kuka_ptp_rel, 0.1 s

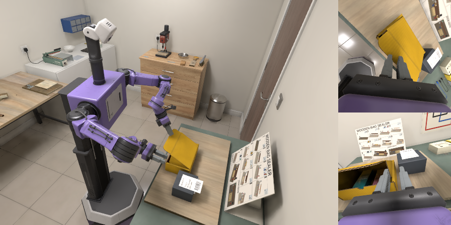R joints 94 25 39 128 -55 136 86, 466 -140 126, 98 -13 -18, -14 -99 -1, 28. L joints 79 28 97 119 18 112 83, 463 14 193, 46 -6 -88, 46 -83 30, 16. Torso joints 836. Base. Camera 597 -859 991, -14 79 -59, 97 21 6

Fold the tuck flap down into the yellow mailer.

R: PTP_REL {A1 1.96, A2 4.88, A3 0.72, A4 1.94, A5 4.93, A6 -6.34, A7 0.75}
R: GRIP(35.3)
L: PTP_REL {A1 0.03, A2 0.05, A3 0.07, A4 -0.01, A5 0.08, A6 -0.01, A7 -0.06}
L: GRIP(16.3)
